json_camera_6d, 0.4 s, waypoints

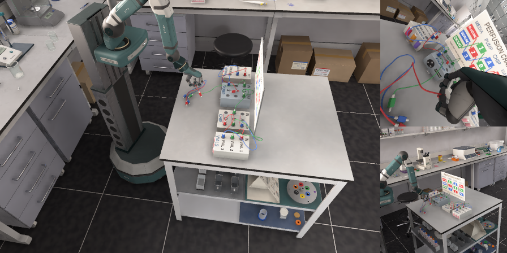R 33 -230 1567, 6 80 60, 100 -1 -9, 0, tips 18 37 106, 23 48 107, 7 45 63. Base. Camera 1173, -5 -65 -76
{"arm": {"position": [0.033, -0.230, 1.567], "rotation": [0.062, -0.603, 0.795, 0.996, -0.011, -0.086], "gripper": 0.000, "thumb": [0.018, 0.037, 0.106], "index": [0.023, 0.048, 0.107], "middle": [0.007, 0.045, 0.063]}, "base": [0.000, 0.000, 0.000]}

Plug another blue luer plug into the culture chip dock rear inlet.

{"arm": {"position": [0.035, -0.221, 1.565], "rotation": [-0.119, -0.392, 0.912, 0.979, -0.197, 0.044], "gripper": 0.001, "thumb": [0.019, 0.042, 0.104], "index": [0.021, 0.044, 0.104], "middle": [0.007, 0.044, 0.063]}, "base": [0.000, 0.000, 0.000]}
